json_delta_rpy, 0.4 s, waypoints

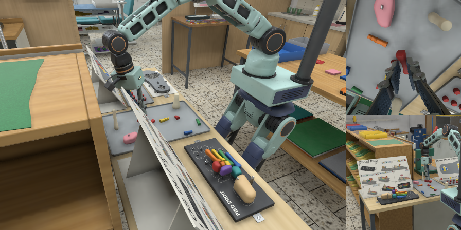R 586 -10 928, -24 0 -97, 69 -70 -17, 16. Base. Camera 764 697 1389, -34 -76 -55, -92 39 3

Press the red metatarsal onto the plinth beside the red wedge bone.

{"arm": {"position": {"x": -59.3, "y": 125.7, "z": 29.7}, "rotation": {"roll": 0.0, "pitch": 0.4, "yaw": 23.7}, "grip": 0.08}, "base": {"forward": 0.1, "left": 0.1, "turn_left": 0.0}}
